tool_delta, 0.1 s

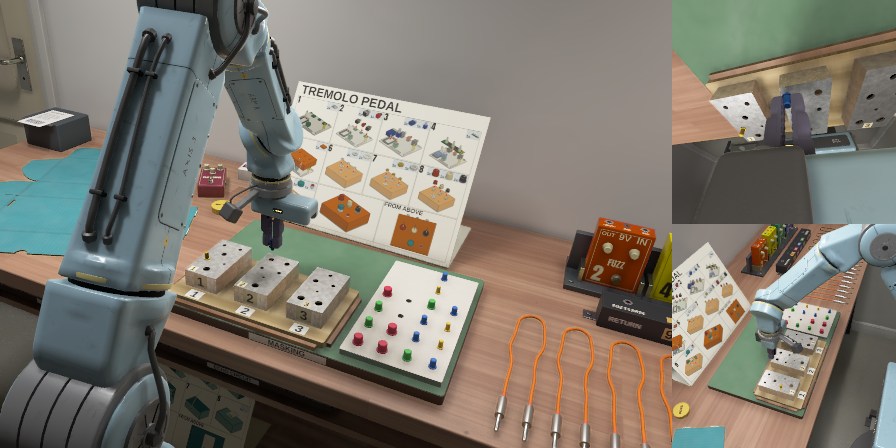R -80 485 837, 0 100 1, 92 0 -40, 7. Base. Camera 1441, 3 47 88, 100 -6 0

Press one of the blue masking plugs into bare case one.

R493452500500500500493
